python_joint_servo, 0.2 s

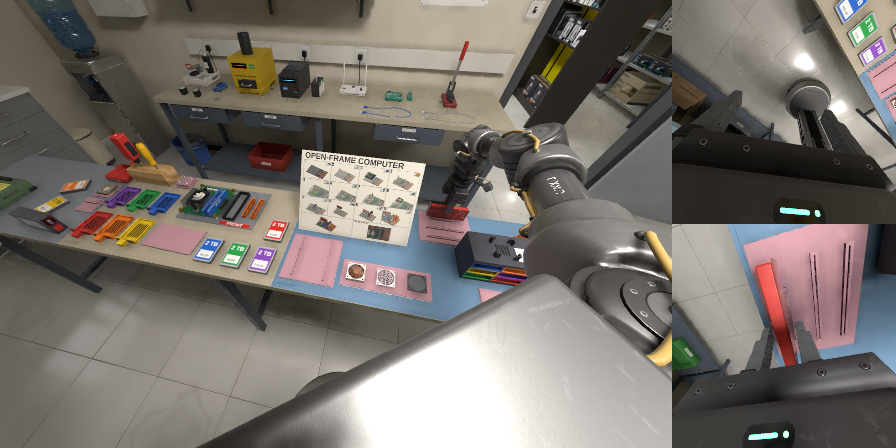R joints 83 51 -125 39 -58 27 32, 516 -664 72, 0 0 -100, -83 56 0, 32. L joints -30 140 34 102 -73 39 135, 479 416 438, 0 0 -100, 0 -100 0, 110. Torso joints 867. Base. Camera 121 -30 698, 59 -25 -77, -39 -92 0
right.servo_j([1.453, 0.891, -2.185, 0.689, -1.018, 0.470, 0.555])
right.gripper.move(0.032)
left.servo_j([-0.516, 2.437, 0.591, 1.776, -1.272, 0.682, 2.360])
left.gripper.move(0.110)
torso.move(0.867)
base.move(0.000, 0.000, 0.000)

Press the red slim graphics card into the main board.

right.servo_j([1.452, 0.888, -2.186, 0.686, -1.018, 0.472, 0.554])
right.gripper.move(0.000)
